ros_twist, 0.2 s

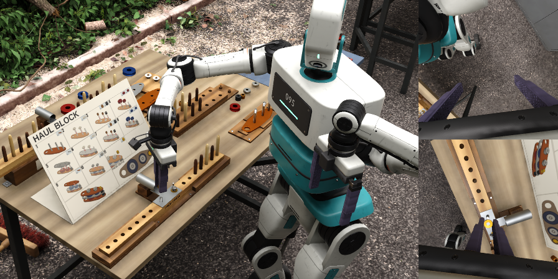R 492 -110 110, 0 0 -100, 3 -100 0, 20. L 204 312 322, 0 0 -100, 0 100 0, 128. Base. Camera 943 1140 1319, -34 -71 -61, -91 40 5

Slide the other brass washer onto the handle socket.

right_twist: {linear: {x: 0.001, y: 0.001, z: -0.150}, angular: {x: 0.00, y: 0.00, z: 0.00}}
right_gripper: {position: 0.000}
left_twist: {linear: {x: 0.000, y: 0.000, z: 0.000}, angular: {x: 0.00, y: 0.00, z: 0.00}}
left_gripper: {position: 0.128}
cmd_vel: {linear: {x: 0.000, y: 0.000}, angular: {z: 0.00}}
